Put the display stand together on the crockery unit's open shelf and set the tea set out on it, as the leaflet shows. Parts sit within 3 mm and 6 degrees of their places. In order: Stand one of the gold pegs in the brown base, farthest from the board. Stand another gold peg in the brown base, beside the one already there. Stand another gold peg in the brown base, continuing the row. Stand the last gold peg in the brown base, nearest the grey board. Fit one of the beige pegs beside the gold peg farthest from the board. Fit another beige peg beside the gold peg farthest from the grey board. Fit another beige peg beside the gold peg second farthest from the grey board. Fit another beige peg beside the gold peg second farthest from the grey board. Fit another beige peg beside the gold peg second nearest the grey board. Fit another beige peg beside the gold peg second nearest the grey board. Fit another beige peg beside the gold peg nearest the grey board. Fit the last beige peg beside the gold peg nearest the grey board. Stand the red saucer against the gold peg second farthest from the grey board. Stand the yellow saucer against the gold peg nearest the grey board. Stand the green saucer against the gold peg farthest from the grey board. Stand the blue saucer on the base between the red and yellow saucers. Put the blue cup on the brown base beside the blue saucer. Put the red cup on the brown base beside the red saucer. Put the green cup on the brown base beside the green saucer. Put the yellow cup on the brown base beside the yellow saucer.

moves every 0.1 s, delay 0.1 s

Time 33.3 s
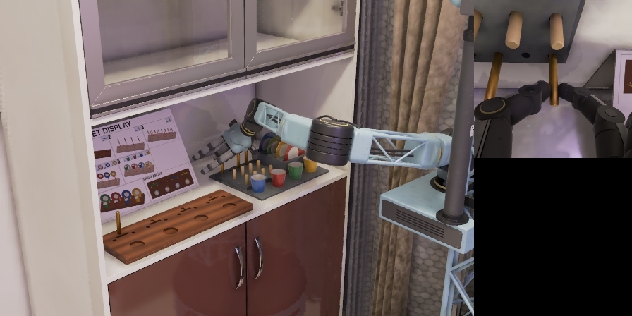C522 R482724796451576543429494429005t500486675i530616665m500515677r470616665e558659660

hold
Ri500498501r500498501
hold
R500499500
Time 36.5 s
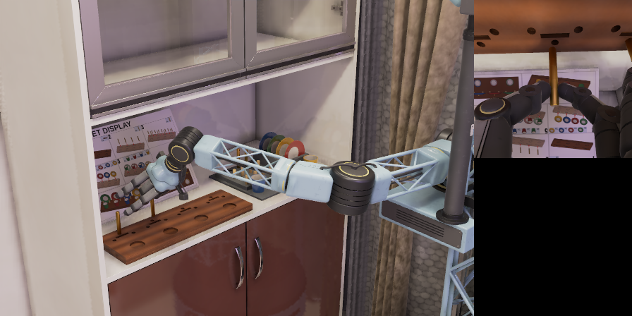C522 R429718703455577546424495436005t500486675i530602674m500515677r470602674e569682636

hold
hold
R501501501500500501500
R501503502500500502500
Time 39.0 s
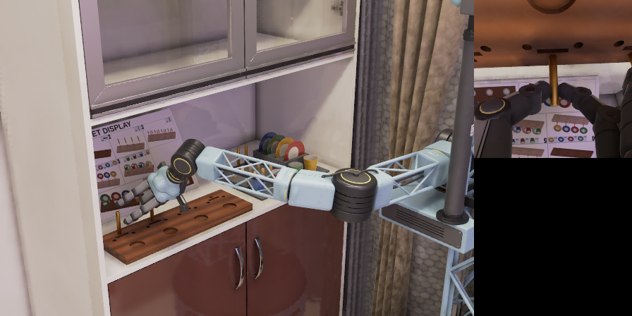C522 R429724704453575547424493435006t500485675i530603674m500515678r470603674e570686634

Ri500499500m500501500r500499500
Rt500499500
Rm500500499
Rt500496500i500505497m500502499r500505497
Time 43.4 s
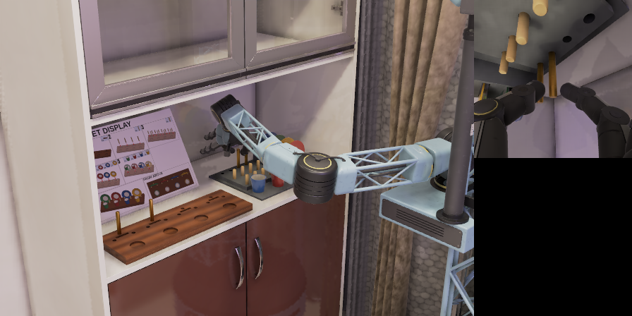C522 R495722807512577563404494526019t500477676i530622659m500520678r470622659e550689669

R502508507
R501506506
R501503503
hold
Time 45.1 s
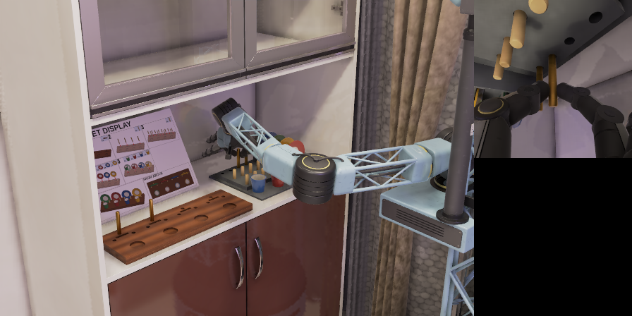C522 R495724809512577563404494526005t500485675i530617664m500513677r470615665e549690670

Ri500492506r500492506
Ri500492505r500492505
Ri500492505r500495503
R500499500
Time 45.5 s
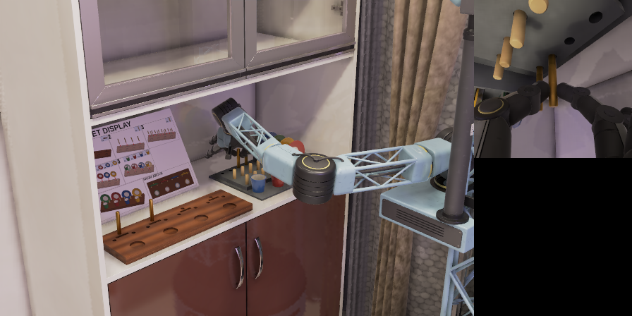C522 R495724809512577563404494526005t500485675i530607671m500513677r470606671e549690670

R500493500i500494503r500496502
R500487500e499497502
R500484499i500494503r500495503
R498484495i500494503r500496502
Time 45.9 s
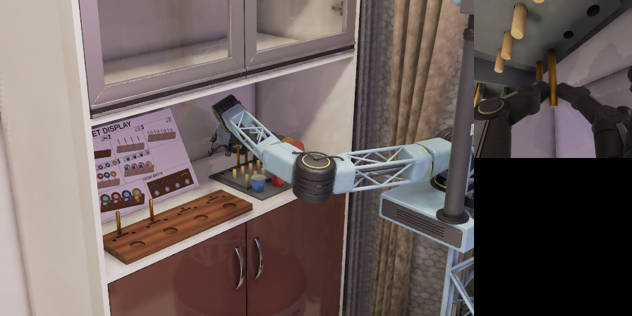C522 R495720809512577563403494526005t500485675i530601673m500513677r470602673e549688670

R494482485
R490481473e506493486
R486483462i500497501r500498501e507497483
R483485455e509497479
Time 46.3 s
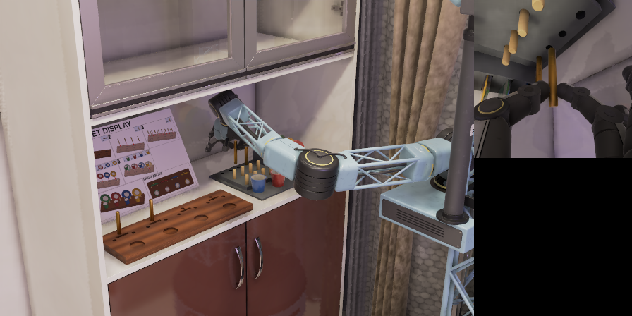C522 R491713799512577563403494525005t500485675i530596676m500513677r470599675e551685665

R481488452e508498481
R480492452e510500480
R478499452500500499500e508502484
R475500453e506501488
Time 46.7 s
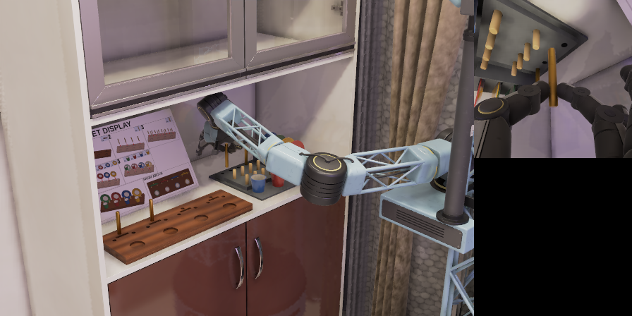C522 R482710778512576564403494525005t500485675i530594676m500513677r470598675e555685657

R474500454e505501491
R472500454e504501494
R472498454e501499498
R473497454e501497499
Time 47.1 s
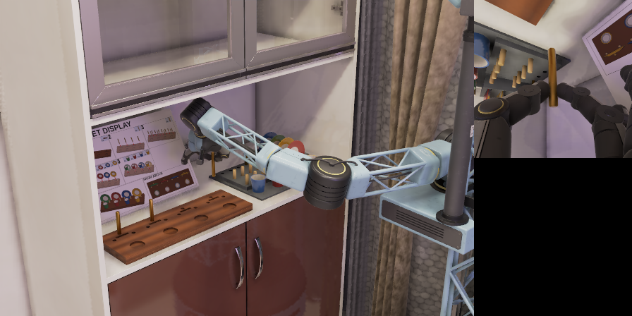C522 R471709759513576564403495525005t500485675i530594676m500513677r470598675e557686654

R473499454e500495501
R473502454e498496504
R472505455e497496507
R473509457e494497511
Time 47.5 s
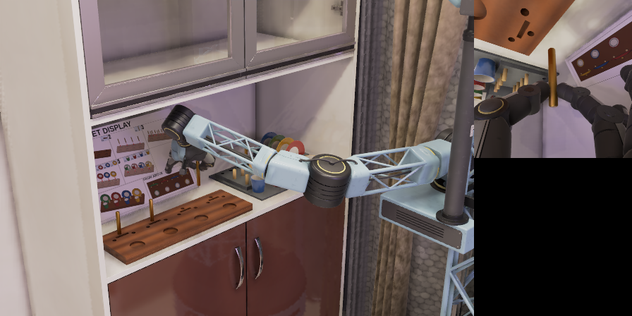C522 R459710739513576564403495526005t500485675i530594676m500513677r470598675e556684656

R476513461e495500511
R480515467e496500510
R487515478e496501508
R492513488e497503506
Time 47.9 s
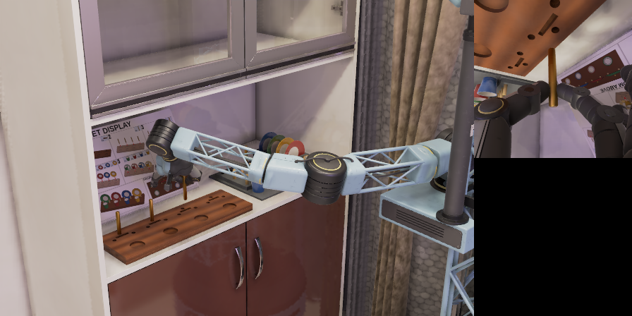C522 R450716725513576564403495526005t500485675i530594676m500513677r470598675e554685660

R497508496
R499503499
R500499500499500501500
hold
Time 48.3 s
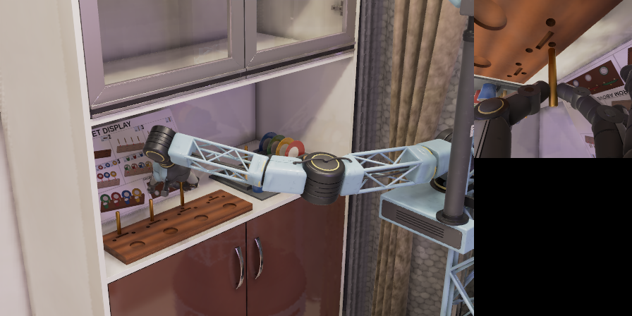C522 R449718723513576564404494526005t500485675i530594676m500513677r470598675e553686661

R501500501
R501502501
R501504501
R501506500500500501500
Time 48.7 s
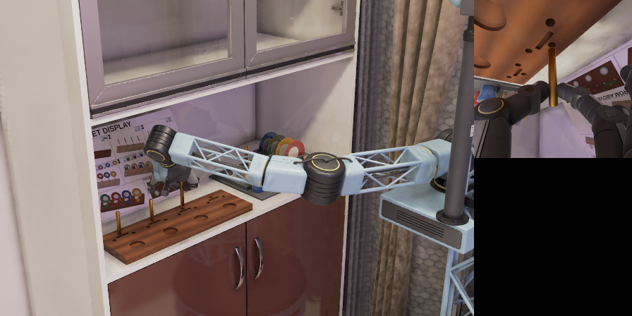C522 R450719724512576563404494526005t500485675i530594676m500513677r470598675e554686660

R501506500
R500505500
R500505501
R500506501
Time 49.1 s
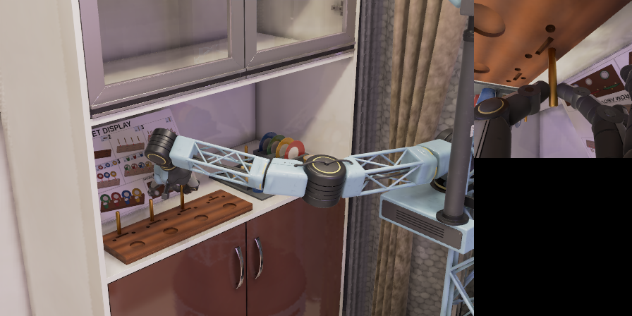C522 R450721724512576563404493526005t500485675i530594676m500513677r470598675e554687659

R500505500501500501500
R500505501
R501505500501500501500
R500506500
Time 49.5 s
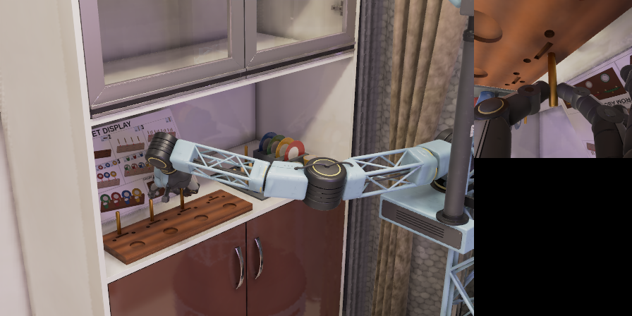C522 R450724724511576564404492526005t500485675i530594676m500513677r470598675e555689658

R500505500
hold
hold
hold
Rt500510496m500484493
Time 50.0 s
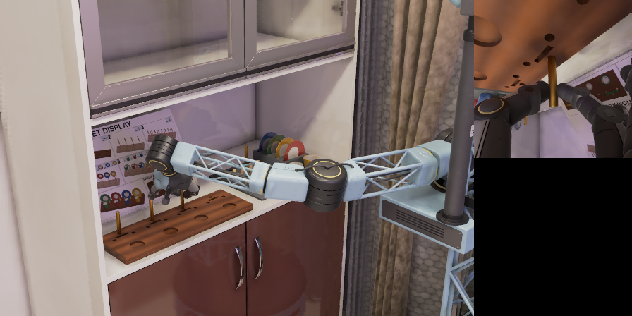C522 R450725724511576565404492526005t500485675i530594676m500513677r470598675e555690658

Rt500499500m500499500
Rm500501500
Rt500499500
Rt500499500
Rt500499500m500500499
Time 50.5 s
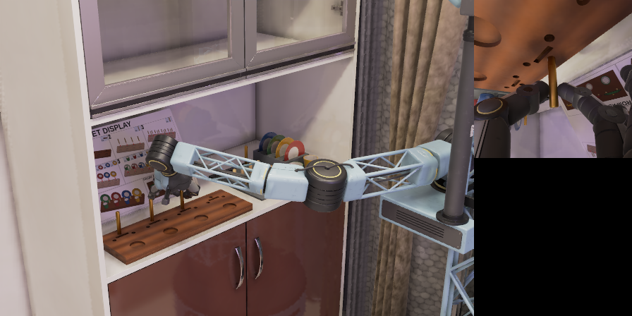C522 R450725724511576564404492526009t500483675i530594676m500516678r470598675e555690658

Rt500495500i500502499m500504500r500502499
Rt500494500i500515492m500506500r500514492
Rt500494500i500520489r500516490
Rt500497500i500520488r500515490
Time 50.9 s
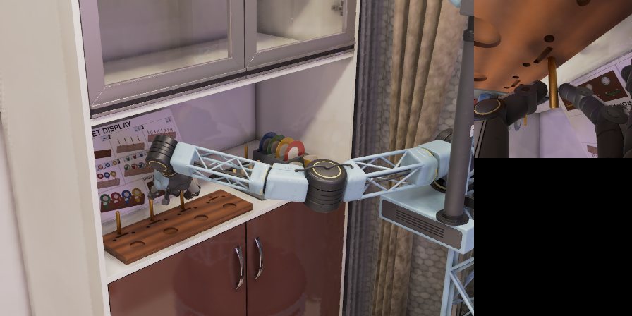C522 R450725724511576564404492526019t500478675i530606670m500520678r470608670e555690658

R500497498i500515489r500513490
R499492494i500511491r500511491
R499488491i500508494r500509493
R499486490e499495502
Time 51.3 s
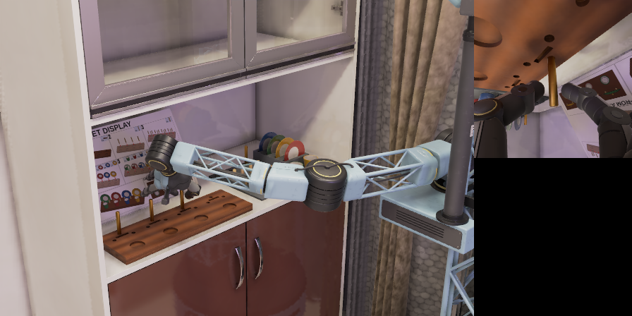C522 R449723722511576565404492526021t500477675i530621660m500521678r470621660e555688658

R502483494i500502498
R507477501
R516473512500501500500
R525475525500502500500e508495485
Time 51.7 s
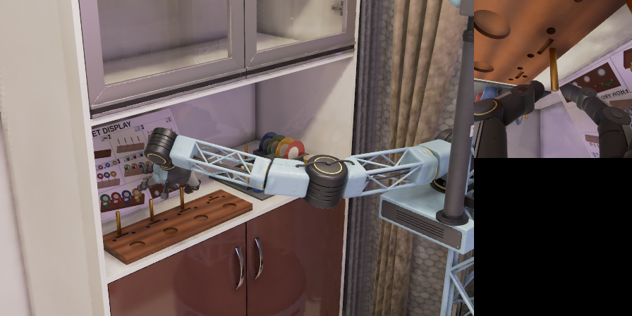C522 R451715721511576564404492526021t500477675i530624657m500521678r470625657e556684655

R530482536e508501484
R532489543500501499500t500503499i500498502m500494498r500499501e507503487
R532496545500501499500t500500501i500501500m500500501r500500499e506504490
R531501547t500502499i500500501m500496499r500499500e503506494
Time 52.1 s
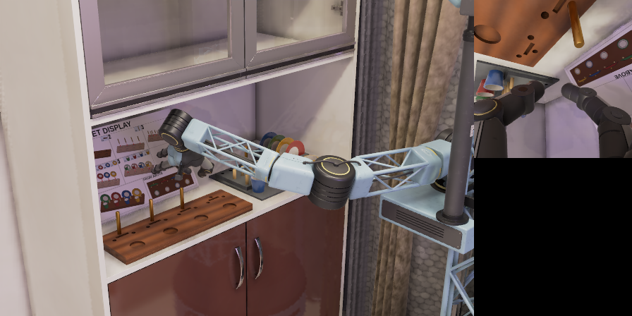C522 R463708736512576563404492527018t500477675i530624657m500519677r470624657e559685650

R530504547501501499500t500507498i500494505m500490497r500497503e500507498
R530505547t500500501i500499500m500501500r500503497e500507500
R530506548501501500500t500498501i500503497m500504502e497505503
R530505548i500505496e497505505
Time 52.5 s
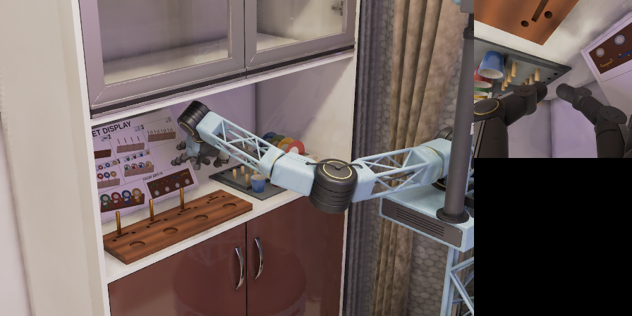C522 R476710756513576563404493528012t500480675i530618663m500516676r470622660e559687649

R529501548500501500500i500505496m500503501e495501508
R530503547500502499500t500499500i500505496e493502512
R527500548i500503497e492498514
R525503550e490499518
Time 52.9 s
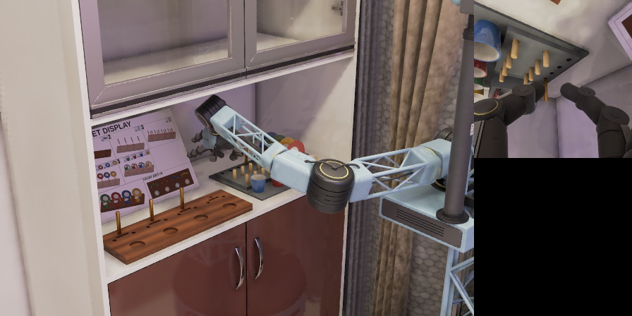C522 R490712779515577563405493530019t500477676i530624658m500520678r470624657e557687654

R521503551500502500500e489498522
R520509552e486500528
R515512550500502499500e487504529
R512510545e488504528
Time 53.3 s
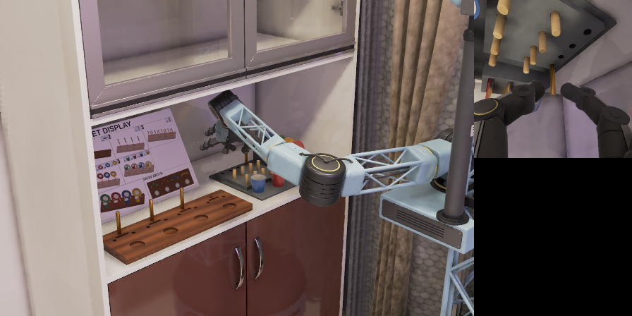C522 R497714798516577562406494532020t500477676i530625657m500520678r470624657e551686665

R510512535500501499500
R506509524
R504507514
R501503505
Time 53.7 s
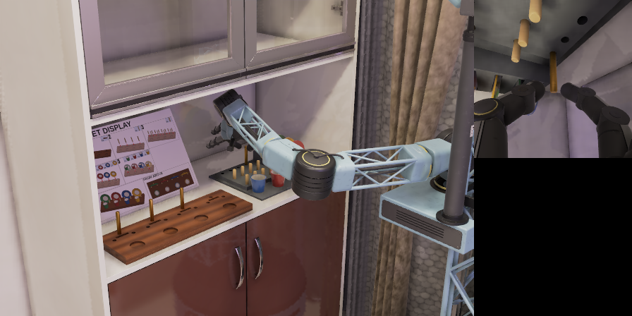C522 R501718811518577562406495534020t500477676i530625657m500520678r470624657e549687672

hold
R500500500
hold
R501502502
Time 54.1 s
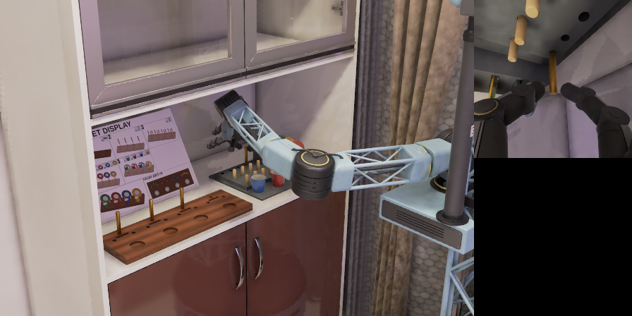C522 R501719812518577562406495534020t500477676i530625657m500520678r470624657e549688672

R502506506
R502510509
R503511509e498508505
R503509507
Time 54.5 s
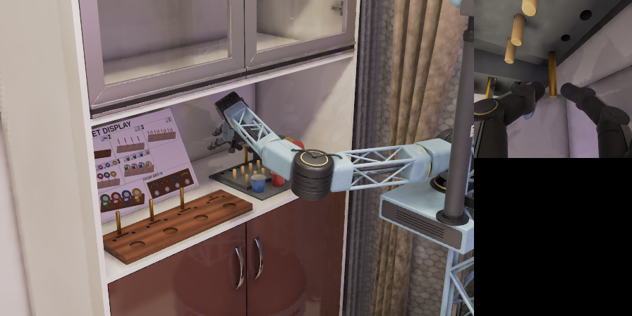C522 R501722814518577562406495534020t500477676i530625657m500520678r470624657e548689674

R502507506
R501505504
hold
hold
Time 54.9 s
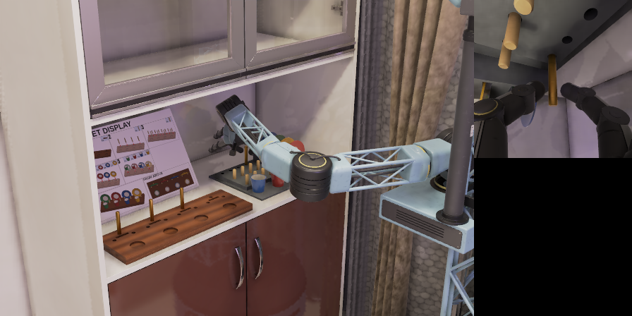C522 R502725816518577562406495534020t500477676i530625657m500520678r470624657e548691675

Rt500501500m500498500
Rt500504500m500495500
hold
Rt500504500m500495500
Rt500504500m500495500
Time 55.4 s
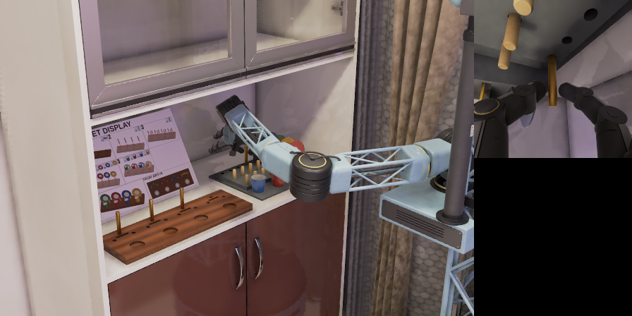C522 R502725816518577562406495534013t500480676i530625657m500516678r470624657e548691675

Rt500504500m500495500
Rt500501500m500499499
Rt500507497i500497503m500487494r500497503
Rt500515493i500493506m500476487r500493506
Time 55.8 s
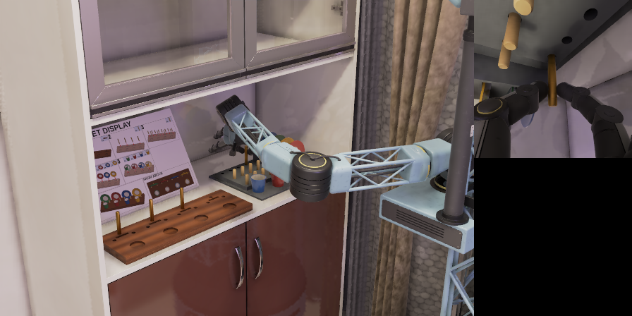C522 R502724816518577562406495534009t500482676i530625657m500514678r470624657e548691675

Rt500520490m500468483r500493506
Ri500492506m500470484r500492506
Rt500519491i500492506m500470484r500492506
Ri500492506r500492506
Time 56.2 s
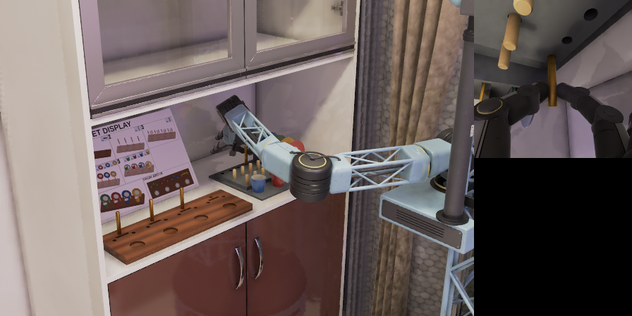C522 R502725816518577562406495534005t500484675i530616664m500513677r470616664e548691675

Ri500492505r500492505
Ri500492505r500492505
R501499500i500492505r500492505
R501493501i500492505r500492505
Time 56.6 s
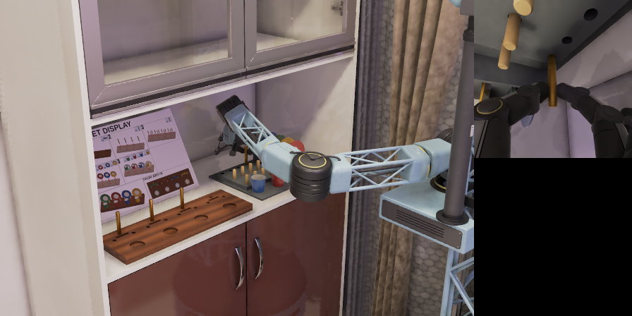C522 R502725816518577562406495534005t500484675i530607670m500513677r470606670e548691675

R500487500i500493504r500492504
R499482498500501501500
R498481494e499494498
R493479484500502500500i500498501r500496501
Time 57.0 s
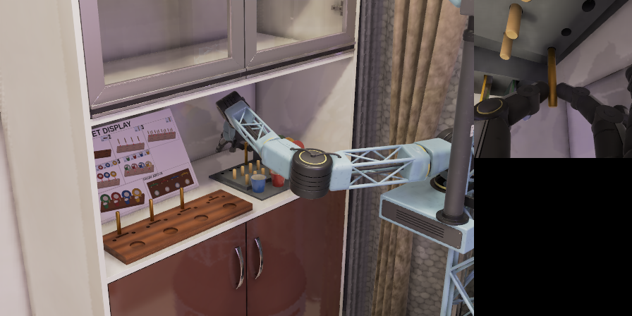C522 R502719816518577562406494534005t500484675i530599675m500513677r470598675e548687675

R488479473501503499500
R482479461501505500500e505495486
R480483454500505500500e505499486
R478489451500505500500e505501486
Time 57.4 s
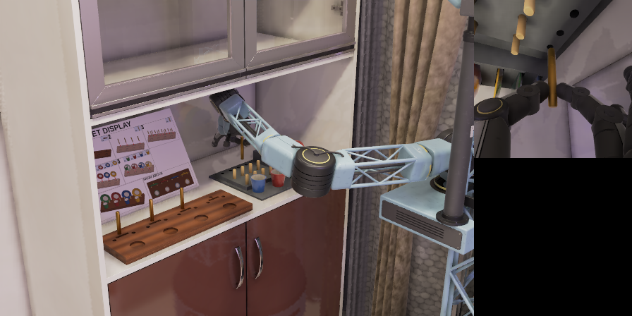C522 R496710803521576562408493539005t500484675i530598675m500513677r470594676e550685670

R478496449500505499500e506501485
R477499448500506500500e506501486
R478501448500505500500e505502488
R478502448499505500500e504500491
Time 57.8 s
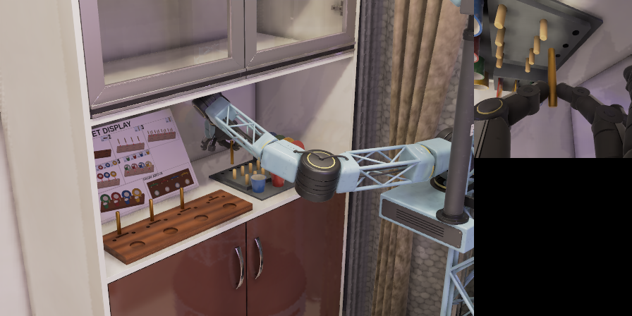C522 R487708781525576560411493546005t500484675i530598675m500513677r470594676e552686663

R478502448499505500500e503500494
R478504449499505500500e501497497
R479510451499506500500e500501500
R481514456499505500500e499500501
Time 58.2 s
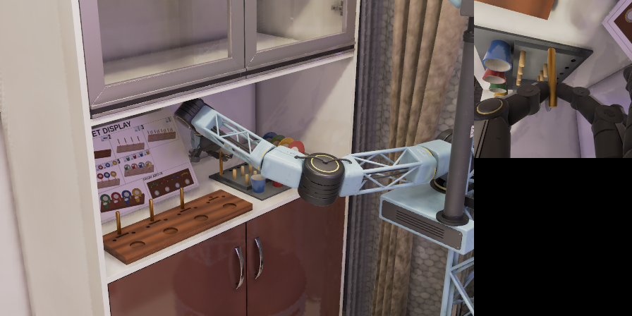C522 R477710759530575558415494552005t500484675i530598675m500513677r470594676e553687661

R485519463499504501500e498504501
R489518475498503501500e500505501
R494516486
R498508496499501500500
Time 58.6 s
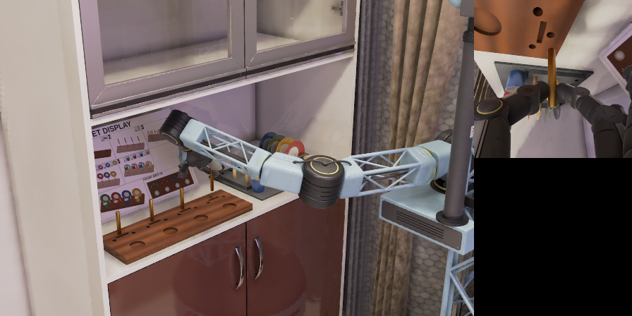C522 R472717745533576556418494556005t500484675i530598675m500513677r470594676e553689661

R500505499
hold
hold
hold
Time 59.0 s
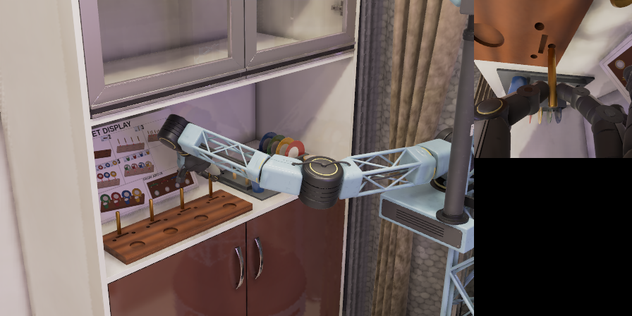C522 R471719745533576555418494557005t500484675i530598675m500513677r470594676e553689662

hold
hold
R501502501500500501500
R500505501
R500506500
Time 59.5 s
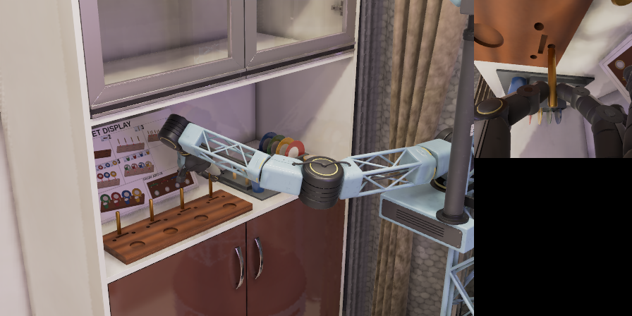C522 R471720745533577555418494557005t500484675i530598675m500513677r470594676e553690661

R500505500
R501505500
R500505501501500501500
R500506501
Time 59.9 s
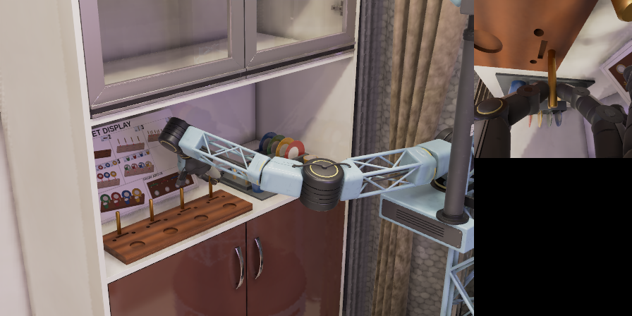C522 R471722745532576556418493557005t500484675i530598675m500513677r470594676e553691661

R500506500501500501500
R501505500
R500504500
R500502500
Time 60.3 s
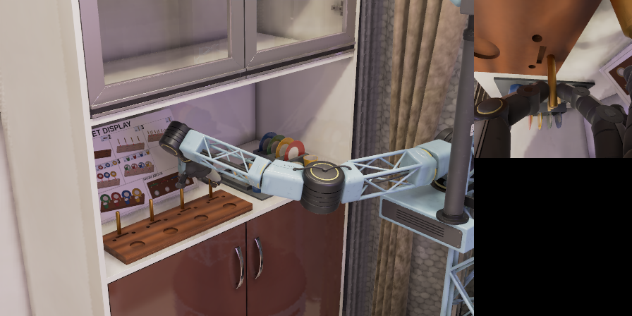C522 R471725745532576556418492557005t500484675i530598675m500513677r470594676e554692660

hold
hold
Rt500511496m500482493
Rt500501500m500498500
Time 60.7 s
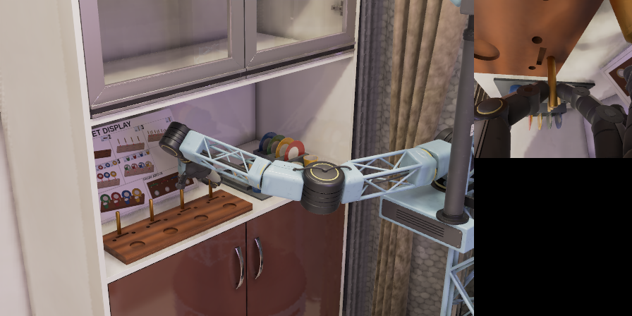C522 R471725745532576557418492557006t500484675i530598675m500513678r470594676e554692660

Rt500499500m500501500
hold
Rt500499499m500500499
Rm500500499
Rt500495500i500503498m500505500r500504498
Rt500493501i500515491m500507500r500515493
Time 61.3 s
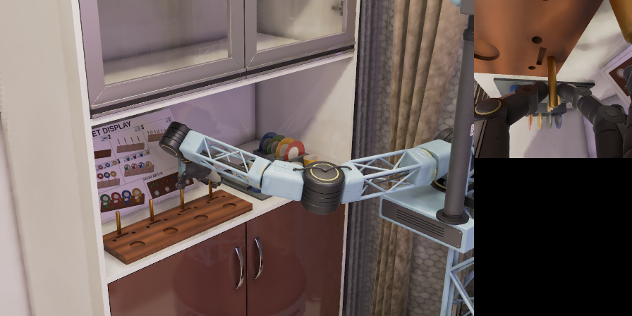C522 R471725745532576557418492557010t500482675i530598675m500515677r470594676e554692660

Rt500493501i500516490r500522488
Rt500497501i500516489r500520488
R500498499i500514490r500515489
R497493495i500511492r500510492
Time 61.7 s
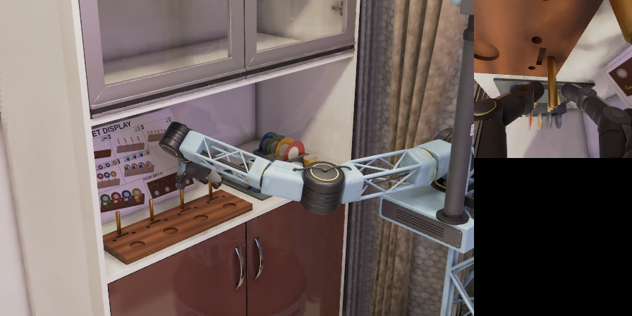C522 R471725745532576557418492557023t500476676i530615665m500522678r470616664e554692660

R495488492i500507494
R495486491r500504497e498494503
R497486493499501502500
R501486498498501506500r500501499
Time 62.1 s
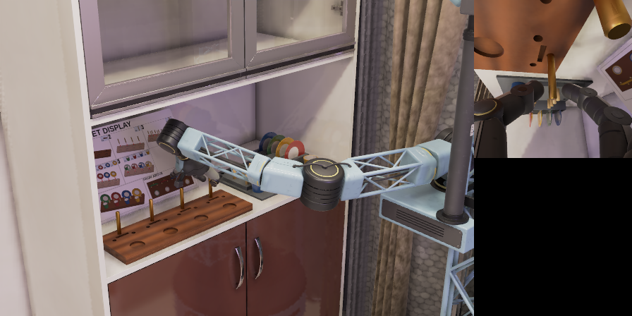C522 R469720742531576557418492557023t500476676i530624658m500522678r470624657e553689661

R507486504498502510500
R511488509497503513500
R513492514495504515500t500501500m500498500e512493480
R516495518494504516500t500504499i500499501m500495499r500499501e510494482
